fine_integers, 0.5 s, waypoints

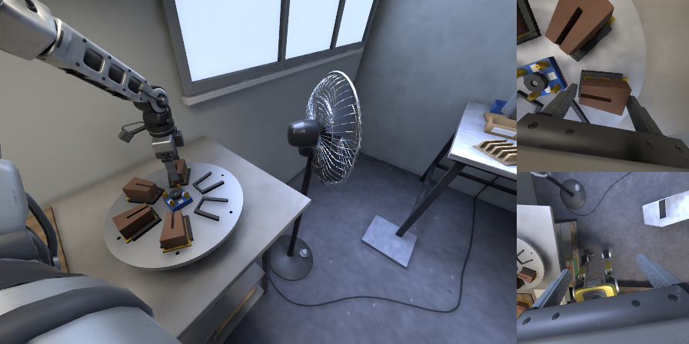R 376 -149 1286, 0 0 -100, 0 -100 0, 110. L 398 482 978, 0 0 -100, 72 69 0, 83. Base. Head 28 41. Camera 115 40 1351, 67 36 -65, 47 -88 0
37587,-14857,128584,-31415,2,1,11000,39849,48200,97831,-12288,-28863,19,8349,0,0,0,4904,7081

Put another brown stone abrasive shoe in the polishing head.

37557,-14886,128577,-31411,3,-5,11000,32362,48627,101537,-19472,-24613,16,8350,4,-3,-3,4887,7073
